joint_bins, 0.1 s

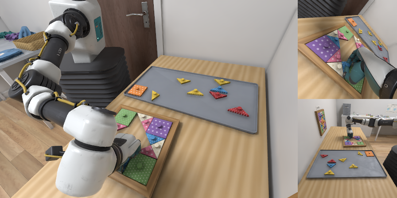R joints 27 73 66 105 -107 -100, 362 -590 21, 0 0 -100, 10 99 0, 3, tips 17 33 106, 18 58 108, 7 44 69, -10 41 62, -21 39 56. Torso joints 191. Base. Camera 509 -783 440, -17 74 -65, 99 13 -11

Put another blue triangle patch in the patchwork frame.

128 128 128 128 128 128 2 128 128 128 128 128 128 128 128 128 128 128 128 128 128 128 128 128 128 128
